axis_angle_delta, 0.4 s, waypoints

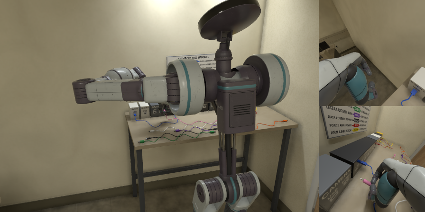R 791 63 62, 26 2 -97, 4 -100 0, 0, tips 24 47 133, 28 66 135, 9 55 79. L 725 383 219, 25 -7 -96, -29 -96 0, 11, tips 24 -36 133, 26 -81 135, 9 -55 92. Base. Camera -950 515 817, 91 -21 -36, -23 -97 -2

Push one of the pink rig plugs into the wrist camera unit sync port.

right position: 0.3 0.6 -0.1; rotation: -0.01 0.04 -1.00 2.8; gripper: 0.0; thumb: 0.1 0.5 -0.3; index: 0.1 -0.6 -0.4; middle: 0.0 0.0 0.0
left position: 0.0 0.0 -0.2; rotation: 0.93 0.36 -0.05 0.4; gripper: 1.1; thumb: 0.0 0.0 0.0; index: 0.0 0.0 0.0; middle: 0.0 0.0 0.0
base: 0.0 0.0 0.0
